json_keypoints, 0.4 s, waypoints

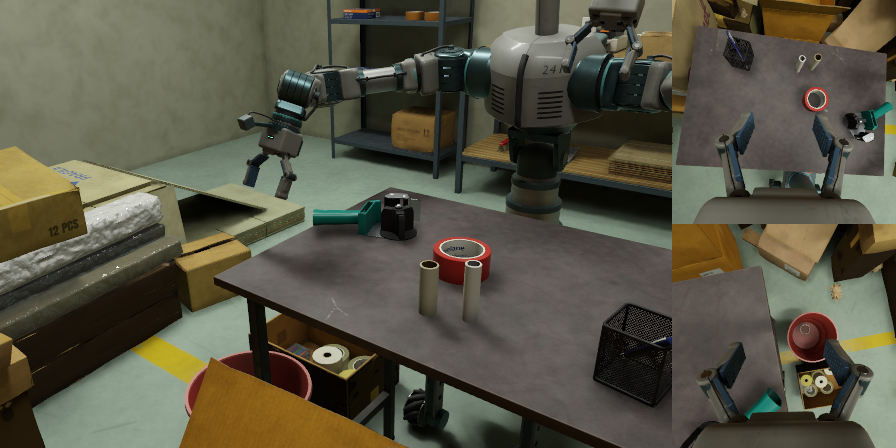R 692 -291 873, 46 -5 -89, -10 -99 1, 96. L 449 247 1126, 57 0 -82, 10 -99 7, 75. Base. Camera 1430 550 1273, -69 -61 -39, -65 76 -3
{"right": {"points": [636.8, -284.8, 978.8, 698.2, -233.4, 872.2, 686.4, -348.7, 872.9]}, "left": {"points": [381.5, 246.4, 1224.5, 454.1, 199.5, 1128.7, 444.8, 293.8, 1122.5]}, "base": [0.0, 0.0, 0.000]}

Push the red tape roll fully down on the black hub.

{"right": {"points": [635.8, -284.6, 979.8, 697.4, -233.3, 873.3, 685.5, -348.6, 874.0]}, "left": {"points": [380.4, 247.3, 1224.9, 453.1, 200.3, 1129.2, 443.9, 294.6, 1122.9]}, "base": [45.7, 23.0, 0.052]}
